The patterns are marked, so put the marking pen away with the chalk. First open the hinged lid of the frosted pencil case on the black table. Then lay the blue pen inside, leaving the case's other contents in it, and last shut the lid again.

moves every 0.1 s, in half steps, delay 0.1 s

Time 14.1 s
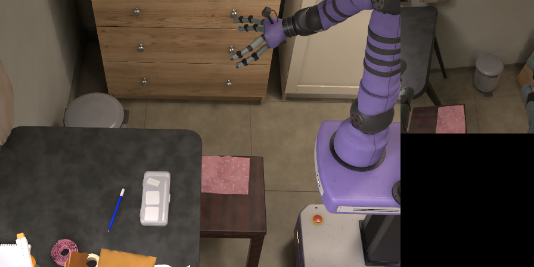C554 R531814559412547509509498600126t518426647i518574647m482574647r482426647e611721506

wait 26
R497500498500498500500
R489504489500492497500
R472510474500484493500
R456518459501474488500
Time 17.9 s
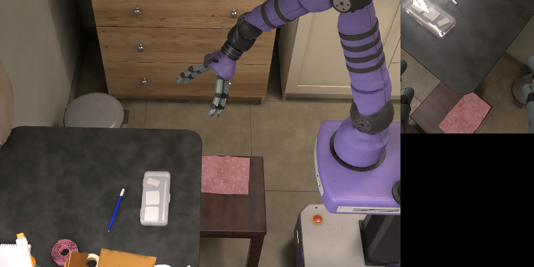C554 R500831518448575460433494574126t518426647i518574647m482574647r482426647e589727515

R429540379529444492500e422534480
R432536379530448498500e428534475
R436530383526454502500e433534466
R439524385524460505500e441534459
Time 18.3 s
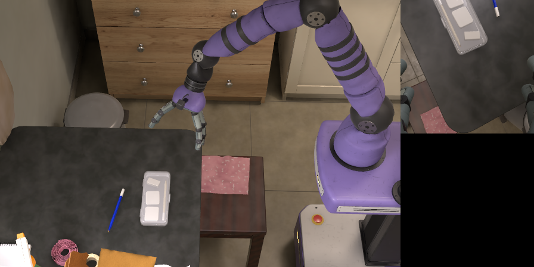C554 R484841492470587460409486538126t518426647i518574647m482574647r482426647e571735511

R447520391521464509500e449530458
R457514401517470511500e459526461
R466510416514476511500e470522467
R474508435510482510500e478518473
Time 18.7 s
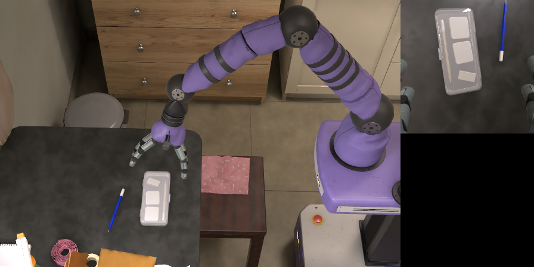C554 R473845469475591466403477510126t518426647i518574647m482574647r482426647e559742502

R485504458505490506500e486510482
R493500480
hold
hold
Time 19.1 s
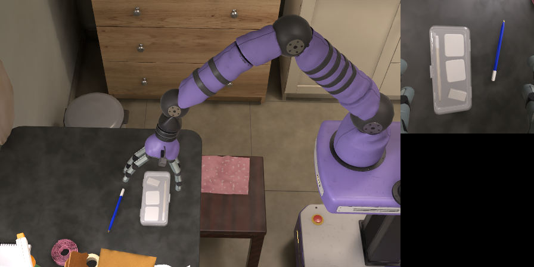C554 R470846461473591468404473503126t518426647i518574647m482574647r482426647e555745497

R502500501
hold
hold
hold
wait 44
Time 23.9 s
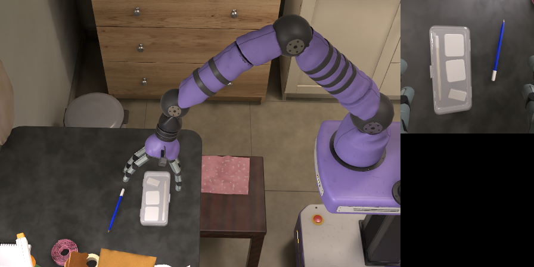C554 R470846461473591468404473503126t518426647i518574647m482574647r482426647e555745497

hold
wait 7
R500520503512500494500t500504500i500496500m500496500r500504500
R500538507524504488500t500510500i500490500m500490500r500510500
R500546507529506485500t500512500i500488500m500488500r500512500
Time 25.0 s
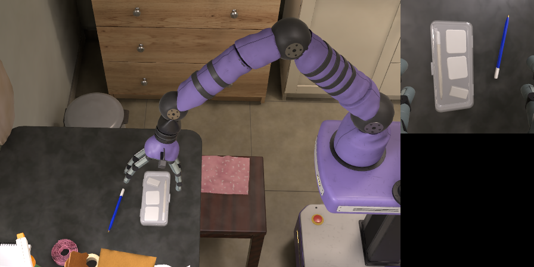C554 R470849462476594474403476502126t518429647i518571647m482571647r482429647e554745495

R501548511528506486500t500510500i500489500m500489500r500511500
R500556510523504490500t500507500i500496500m500496500r500504500
R499564504516504492500t500505500i500496500m500496500r500504500
R499556502508502496500t500497501i500494501m500495501r500505501
